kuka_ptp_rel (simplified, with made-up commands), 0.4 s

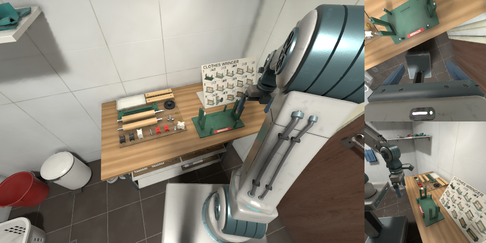R joints 6 12 -18 113 4 56 -26, 451 -155 1088, 0 0 -100, 0 -100 0, 110. Torso joints 562. Base. Camera -3 151 1567, 62 1 -78, 2 -100 0

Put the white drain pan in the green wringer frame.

PTP_REL {A1 0.05, A2 -0.32, A3 -0.05, A4 0.27, A5 -0.04, A6 -0.06, A7 -0.09}
SET_base({forward 110.4, left 8.4, turn_left 9.10})
